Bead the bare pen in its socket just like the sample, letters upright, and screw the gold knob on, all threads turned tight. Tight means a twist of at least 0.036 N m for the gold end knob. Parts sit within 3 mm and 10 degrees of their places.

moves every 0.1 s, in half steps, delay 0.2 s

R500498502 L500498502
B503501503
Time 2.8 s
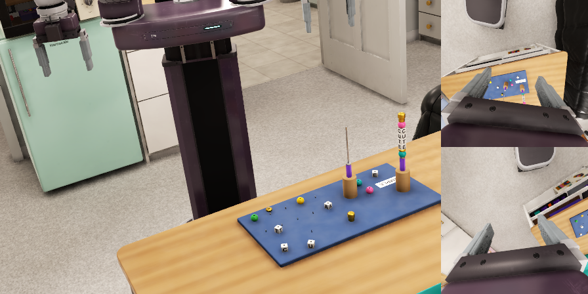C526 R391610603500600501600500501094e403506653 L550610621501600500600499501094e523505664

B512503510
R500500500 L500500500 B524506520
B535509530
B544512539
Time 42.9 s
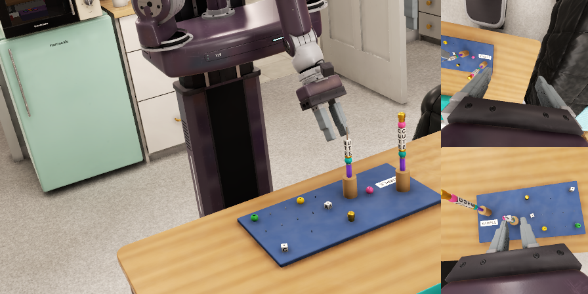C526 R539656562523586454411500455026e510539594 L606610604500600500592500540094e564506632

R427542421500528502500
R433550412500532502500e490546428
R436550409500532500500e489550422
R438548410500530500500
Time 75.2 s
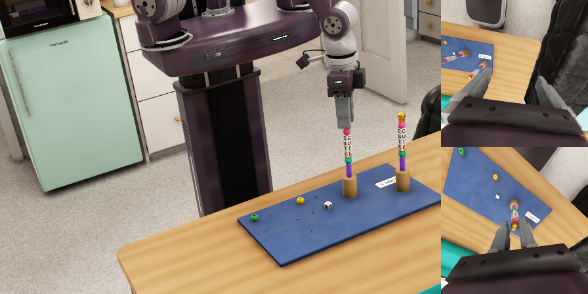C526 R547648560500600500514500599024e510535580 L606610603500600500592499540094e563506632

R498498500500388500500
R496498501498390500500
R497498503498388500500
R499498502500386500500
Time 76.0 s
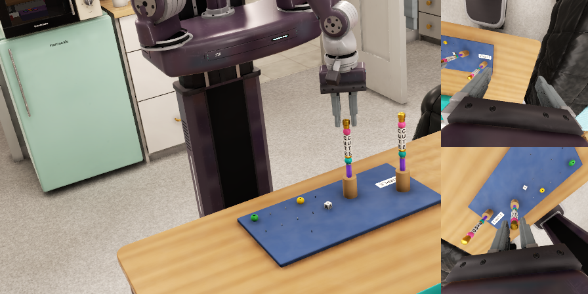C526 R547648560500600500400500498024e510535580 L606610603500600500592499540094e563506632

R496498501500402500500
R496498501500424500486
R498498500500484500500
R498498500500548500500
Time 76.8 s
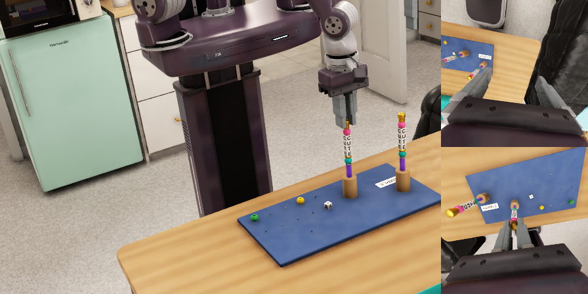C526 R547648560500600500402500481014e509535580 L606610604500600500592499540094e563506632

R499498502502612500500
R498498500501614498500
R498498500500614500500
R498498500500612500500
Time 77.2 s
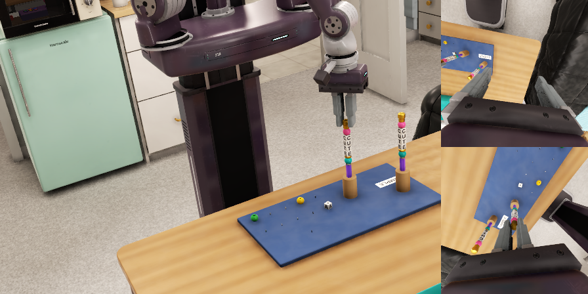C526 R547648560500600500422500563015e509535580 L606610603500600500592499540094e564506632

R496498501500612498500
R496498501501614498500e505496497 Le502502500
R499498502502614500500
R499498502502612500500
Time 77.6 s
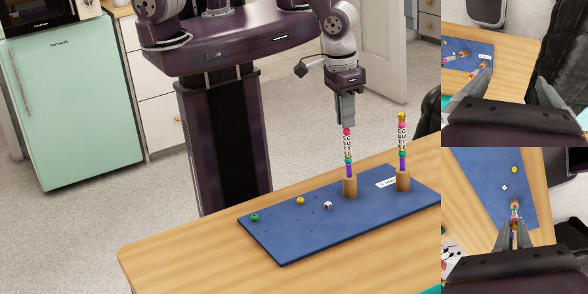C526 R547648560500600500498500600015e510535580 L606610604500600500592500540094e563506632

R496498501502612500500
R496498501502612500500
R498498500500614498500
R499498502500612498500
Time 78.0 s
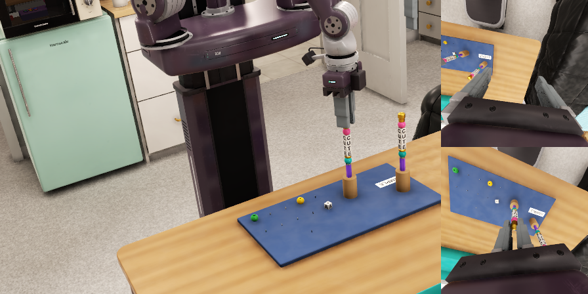C526 R547648560500600500575500566015e510535580 L606610604500600500592499540094e563506632

R499498502502612500500
R498498500502612500500
R498498500500614498500
R496498501500612498500
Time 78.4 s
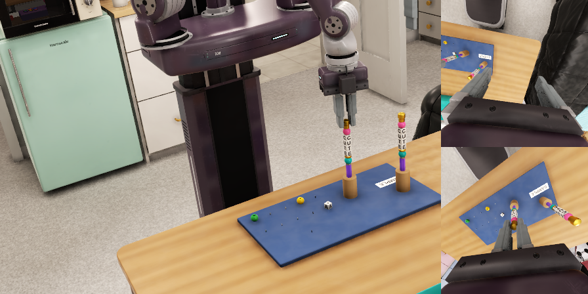C526 R547648560500600500599501486015e510535580 L606610604500600500592499540094e563506632

R496498501500612498500
R499498502500612500500
R499498502502612500500
R496498501501608498500
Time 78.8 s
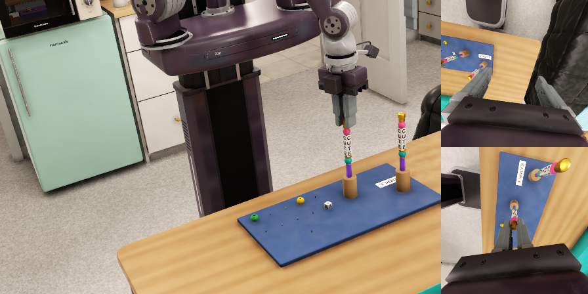C526 R547648560500600500553500415015e510535580 L606610604500600500592499540094e563506632

R496498501500598500500
R498498500500582500500
R499498502500548500500
hold
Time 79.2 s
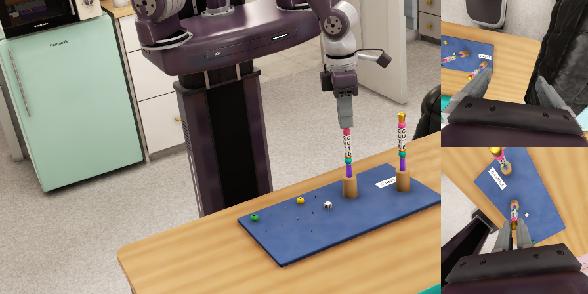C526 R547648560500600500482500402015e510535580 L606610603500600500592499540094e563506632

hold
R498498500
R498498500500494500510
R498498500500468500509
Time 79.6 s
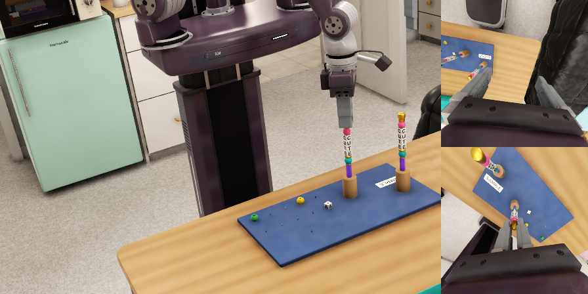C526 R547648560499600500475500403015e510535580 L606610603500600500592499540094e563506632

R498498500500438500500
R496498501500412500500
R496498501500396500500
R498498500500388500500
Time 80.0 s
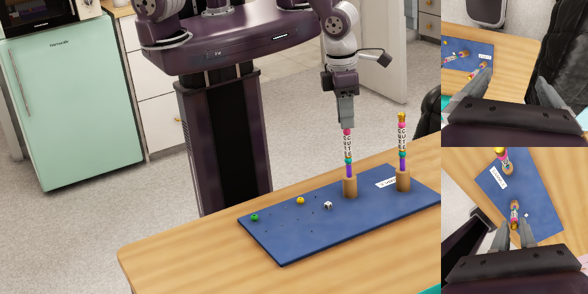C526 R547648560499600500518500402024e510535580 L606610604500600500592499540094e563506632

R498498500500388500500
R498498500500388500500
R498498500500388500500
R497498503500388500500
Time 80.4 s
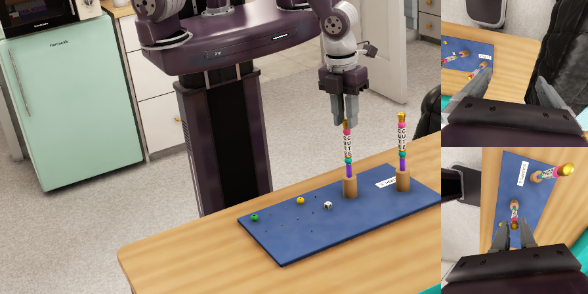C526 R547648560500600500587500450024e510535580 L606610604500600500592499540094e563506632

R497498503500388500500
R498498500498388500500
R498498500498388500500
R498500500500386500500
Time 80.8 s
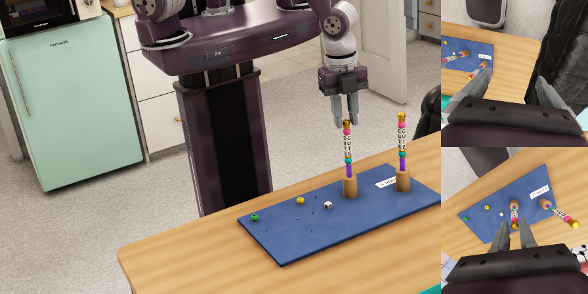C526 R547648560500600500594500534024e510535580 L606610604500600500592499540094e563506632

R496500501500386500500
R496498501498388500500
R498496500498388500500
R499498502499388502500
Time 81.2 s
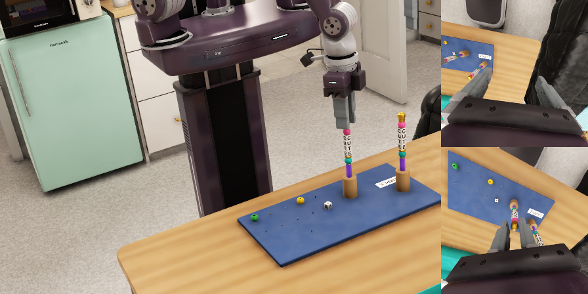C526 R547648560500600500534500594024e509535580 L606610603500600500592499540094e563506632

R496500501499386502500
R496498501500386500500
R498498500500388500500
R498498500500388500500
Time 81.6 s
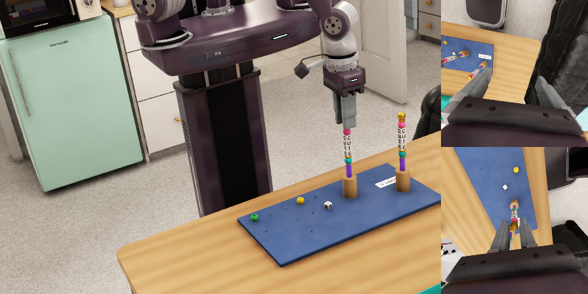C526 R547648560500600500451500587024e509535580 L606610604500600500592500540094e563506632

R498498500500386500500
R498498500498386500500
R498498500498388500500
R499498502500388500500
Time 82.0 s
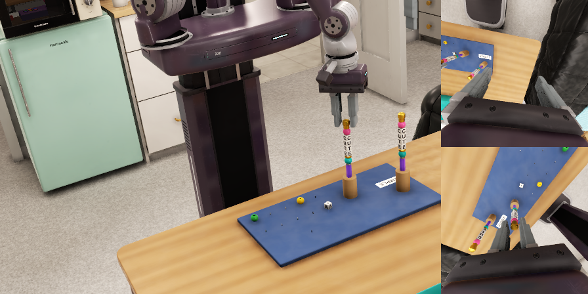C526 R547648560500600500402500519024e509535580 L606610603500600500592499540094e563506632

R496498501500390500500
R496498501500400500500
R498500500500424500486
R498500500500484498500
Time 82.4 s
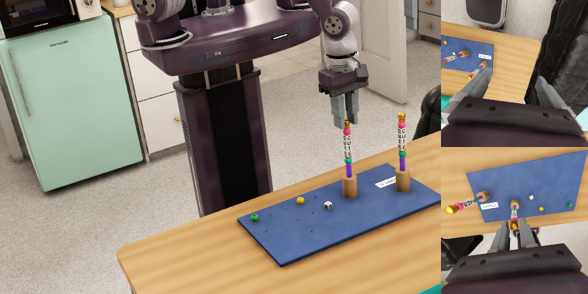C526 R547648560499600500419500441024e509535580 L606610604500600500592499540094e563506632

R498498500500546498500
R498498500500588500500
R499498502500606500500
R497498503500612498494
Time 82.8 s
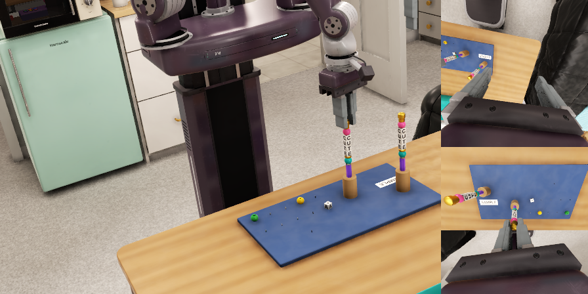C526 R547648560500600500408500461015e509536580 L606610603500600500592499540094e563506632

R496498501500614498504
R498498500502612500500
R498498500502612500500
R498498500500612500500
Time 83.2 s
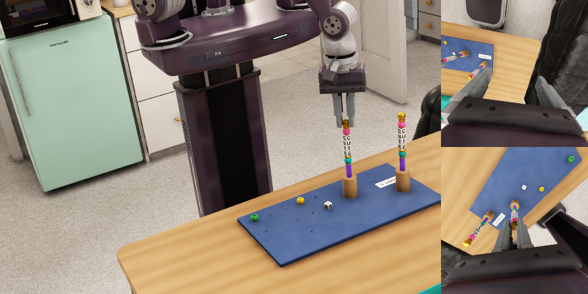C526 R547648560500600500411500545015e509536580 L606610604500600500592499540094e563506632

R499498502500606500500
R497498503500580498500
R496498501501552498500
R498498500502540500500
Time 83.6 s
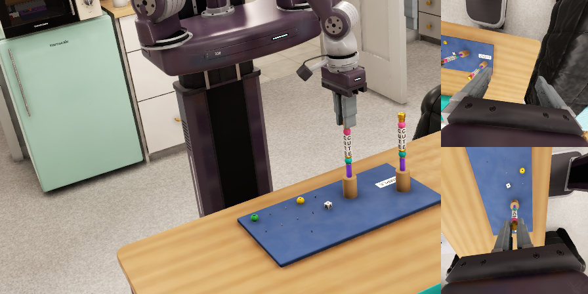C526 R547648560500600499466501594015e509535580 L606610603500600500592499540094e563506632

R498498500500538500500
R499498502500536500500
R499498502500540500500
R496498501500570500500
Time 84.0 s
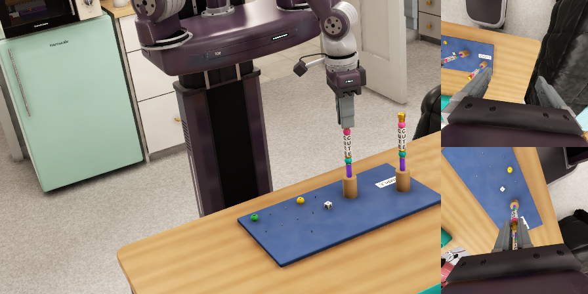C526 R547648560500600500495500600015e509536580 L606610603500600500592499540094e563506632

R496498501501592498500
R498498500501578498500
R498498500500552500500
R498498500500538500500
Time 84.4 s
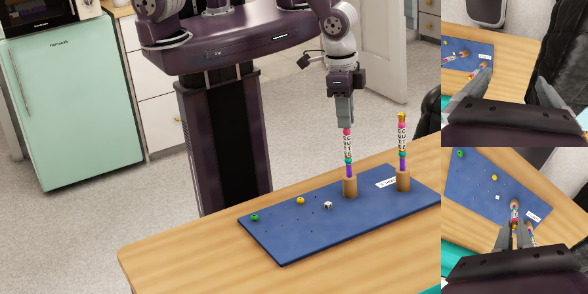C526 R547648560500600500550500587015e509536580 L606610604500600500592499540094e563506632

R498498500500538500500
R498498500500538500500
R499498502500542498500
R497498503500568498500
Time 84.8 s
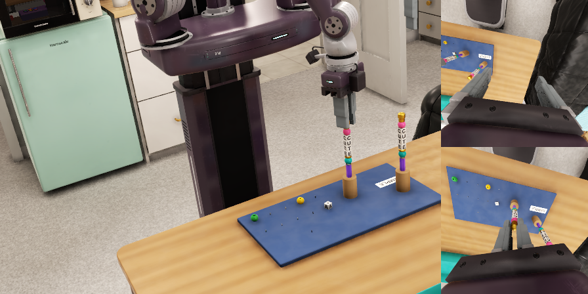C526 R547648560499600500573500568015e509536580 L606610604500600500592499540094e563506632

R496498501502596500500
R498498500502610500500
R498498500500612498500
R498498500500612498500
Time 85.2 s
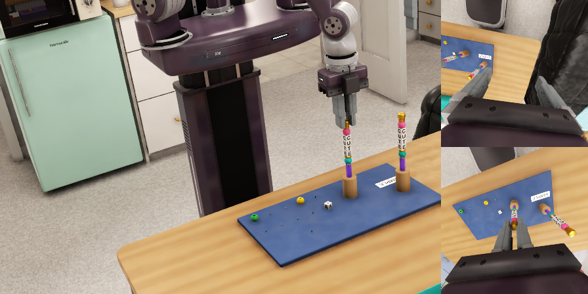C526 R547648560500600500600500508015e509536580 L606610604500600500592499540094e563506632

R498498500500606498500
R498498500500578500500
R499498502500552500500
R499498502500540498500
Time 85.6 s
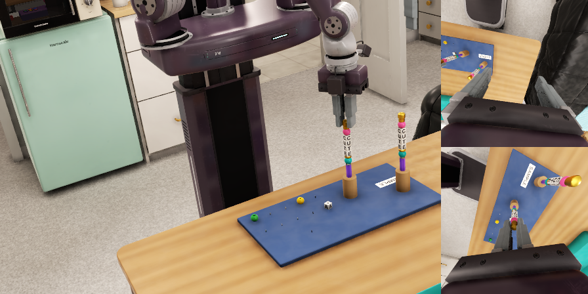C526 R547648560499600500578500437015e509536580 L606610604500600500592499540094e563506632

R496498501500538498500
R496498501502536500500
R498498500502542500500
R498498500500568500500
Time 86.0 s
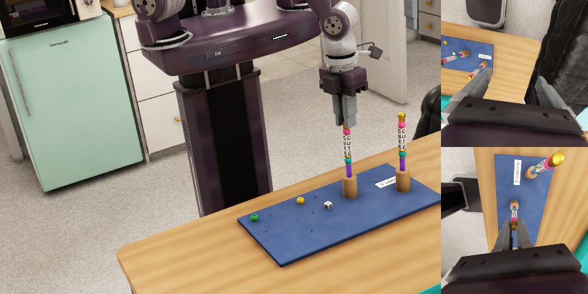C526 R547648560500600500555500417015e509536580 L606610604500600500592499540094e563506632

R498498500500596500500
R497498503500596498500
R497498503500580498500
R498498500500546500500
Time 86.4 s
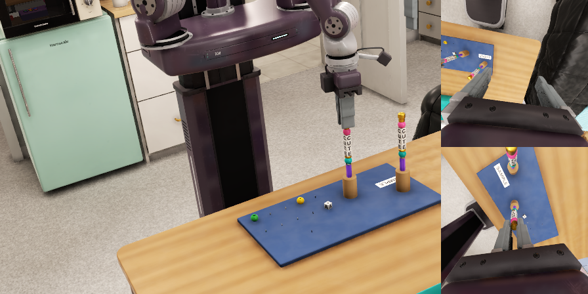C526 R547648560500600500496500400015e509536580 L606610603500600500592499540094e563506632

R498498500500514500500
hold
R496498501500500500500
R498498500500494500510
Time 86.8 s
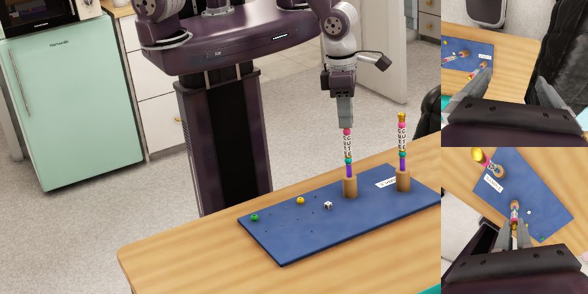C526 R547648560500600500476500403015e509536580 L606610604500600500592499540094e563506632

R498498500500468500509
R497498503500438500500
R497498503500410500500
R498498500500394500500
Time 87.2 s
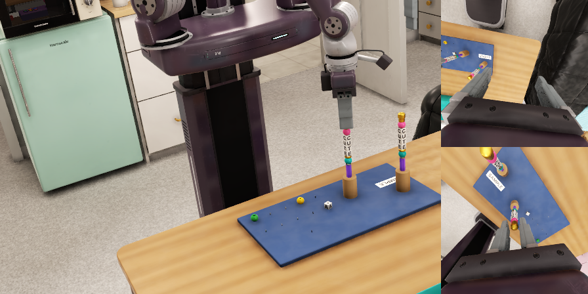C526 R547648560500600500501500400024e509536580 L606610604500600500592499540094e563506632

R498498500498388500500
R498500500498386500500
R498498500500386500500
R496498501500386500500
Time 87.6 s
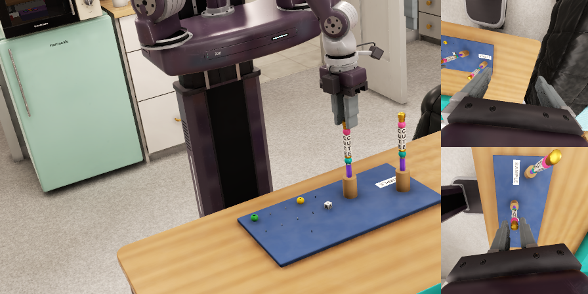C526 R547648560500600500575500434024e509536581 L606610603500600500592499540094e563506632

R496498501500386500500
R498498500499384502500
R498498500498384500500
R499498502500386500500
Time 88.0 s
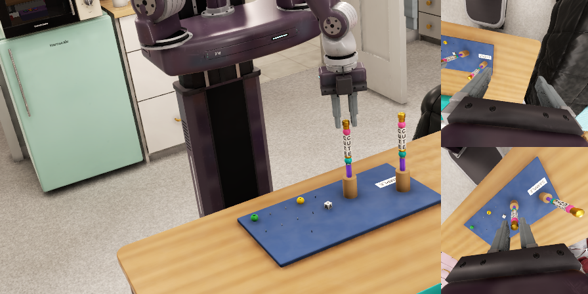C526 R547648560500600500599500515024e509536580 L606610603500600500592499540094e563506632

R498498500500388500500
R498498500498386500500
R496498501498386500500
R496498501500386502500
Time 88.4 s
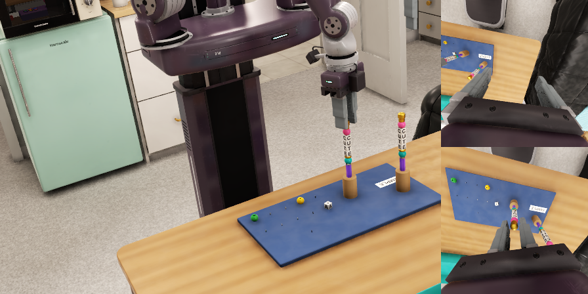C526 R547648560500600500551500586024e509536580 L606610603500600500592499540094e563506632

R498498500500386502500
R498498500498386500500
R498498500498386500500
R499498502500390500500
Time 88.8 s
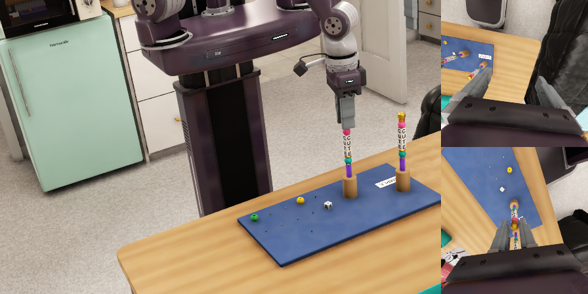C526 R547648560500600500467500594024e509536580 L606610603500600500592499540094e563506632

R497500503500400500500
R496500501500422500486
R498498500500484500500
R498498500500546498500
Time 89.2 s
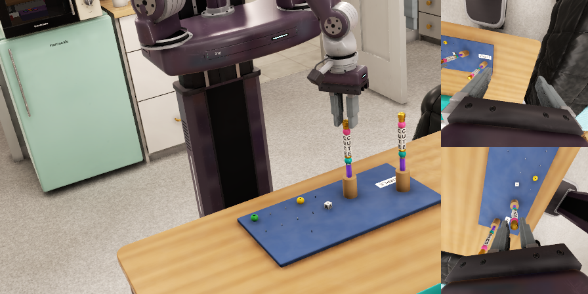C526 R547648560500600500412500548015e509536580 L606610604500600500592499540094e563506632

R498498500500584498500
R498498500500600500494
R498498500500590500504
R498498500500572500500
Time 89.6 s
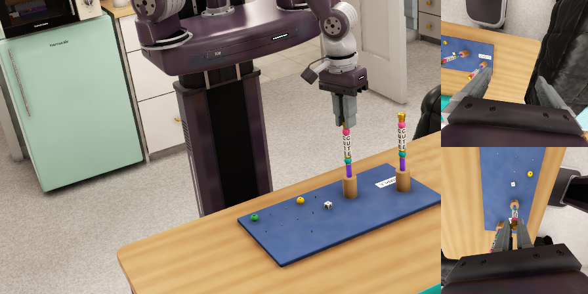C526 R547648560500600500449500586014e509536580 L606610604500600500592499540094e563506632

R496498501500564500500
R496498501500562498500
R497498503501562498500
R499498502502562500500
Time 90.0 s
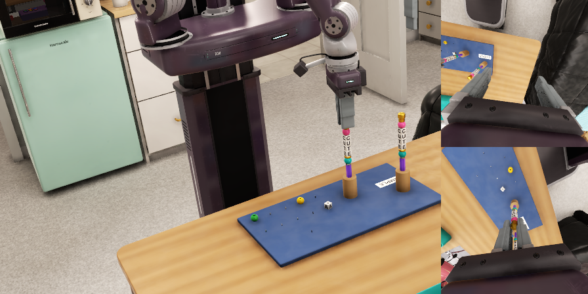C526 R547648560500600500499500600015e509536581 L606610603500600500592499540094e563506632

R498498500500562500500
R498498500500562500500
R498498500500562500500
R496498501500558500500
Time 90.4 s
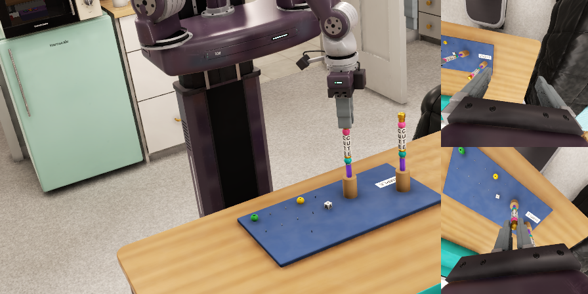C526 R547648560500600500545500589015e509536581 L606610604500600500592499540094e563506632

R496498501500544498500
R496498501500528498500
R499498502500522500500
R499498502500520500500
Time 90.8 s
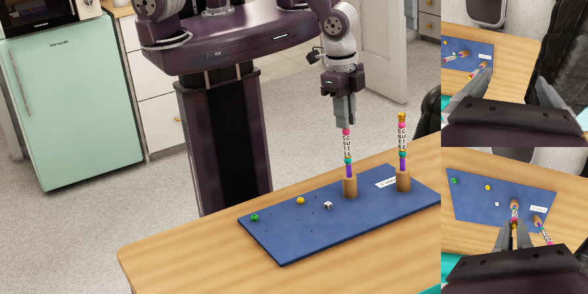C526 R547649560500600500573500569015e509536581 L606610603500600500592499540094e563506632

R498498500502520500500
R498498500502524500500
R498498500500538498500
R499498502500554498500
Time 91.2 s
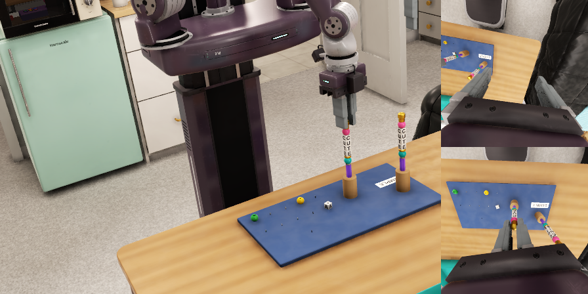C526 R547649560500600500583500555015e509536580 L606610603500600500592499540094e563506632

R499498502500560500500
R498498500500562500500
R496498501500562498500
R496498501500562498500
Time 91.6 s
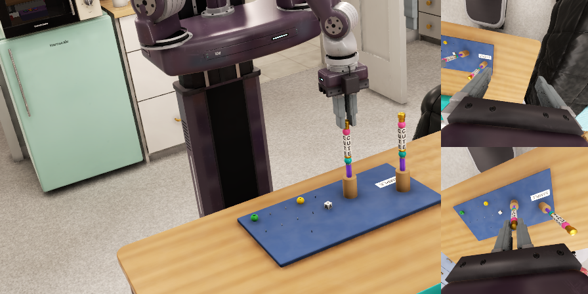C526 R547649560499600500599501514015e509536581 L606610604500600500592499540094e563506632

R498498500502562500500
R499498502502558500500
R499498502500544500500
R498498500500494500500
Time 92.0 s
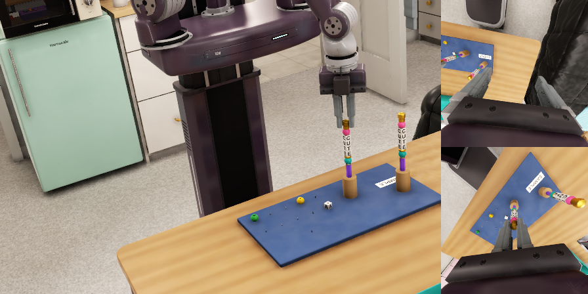C526 R547649560500600500595500468015e509536580 L606610603500600500592499540094e563506632

hold
hold
hold
hold
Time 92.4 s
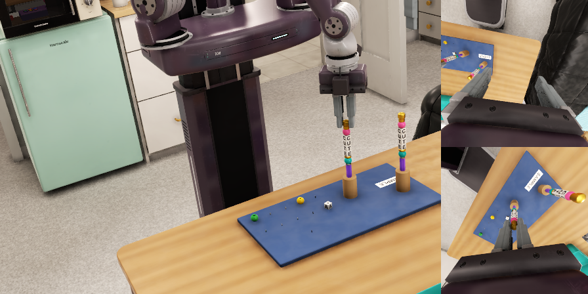C526 R547649560499600500595501470014e509537580 L606610604500600500592499540094e563506632

R499498502500544498500
R499498502500580498500
R499498502500558498500
hold
hold
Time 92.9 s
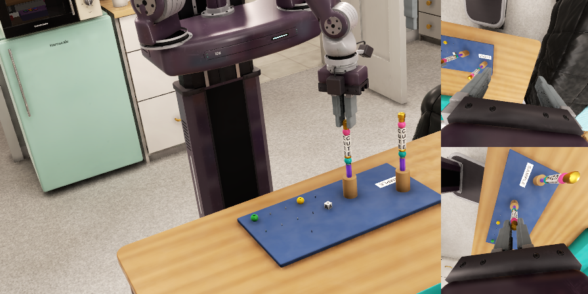C526 R547649560500600500578500437015e509536581 L606610603500600500592499540094e563506632

R496498501500500500500
R496498501500504500500
R498498500500522500500
R498498500500536500500
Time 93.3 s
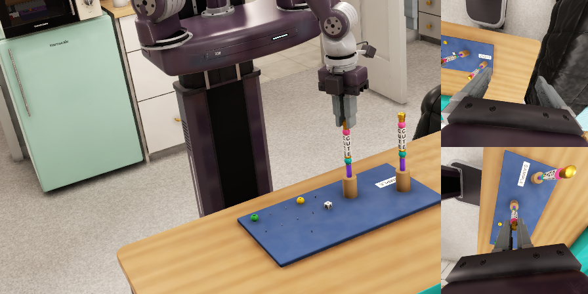C526 R547649560500600500576500435014e509536581 L606610603500600500592499540094e563506632

R496498501500526498500
hold
R496498501500502500500
hold
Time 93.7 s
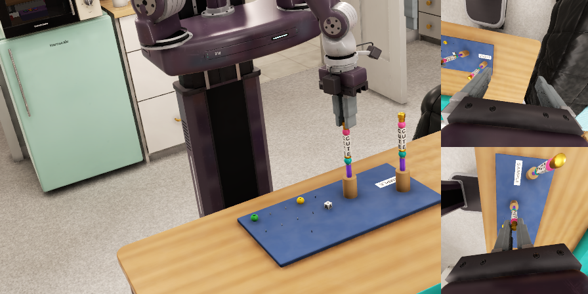C526 R547648560501600500564499423014e508536581 L606610604500600500592500540094e563506632

hold
R496498501500500500517
hold
R498498500
hold
